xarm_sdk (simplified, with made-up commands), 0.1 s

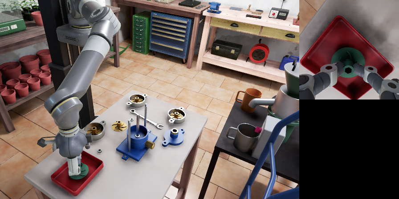R 464 -591 46, -1 0 -100, -58 82 1, 13, tips 0 -21 175, 30 100 175, 0 15 177, -30 95 176. Camera 889 -948 713, -32 75 -58, 90 42 5
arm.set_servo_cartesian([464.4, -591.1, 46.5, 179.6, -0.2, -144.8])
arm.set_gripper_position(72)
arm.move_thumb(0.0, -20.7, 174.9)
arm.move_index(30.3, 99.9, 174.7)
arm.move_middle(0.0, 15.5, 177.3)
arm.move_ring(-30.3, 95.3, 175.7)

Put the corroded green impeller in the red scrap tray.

arm.set_servo_cartesian([464.5, -591.3, 38.3, 180.1, 0.2, -144.8])
arm.set_gripper_position(0)
arm.move_thumb(0.0, -0.1, 165.8)
arm.move_index(30.3, 99.8, 174.8)
arm.move_middle(0.0, -16.5, 160.2)
arm.move_ring(-30.3, 95.0, 175.9)
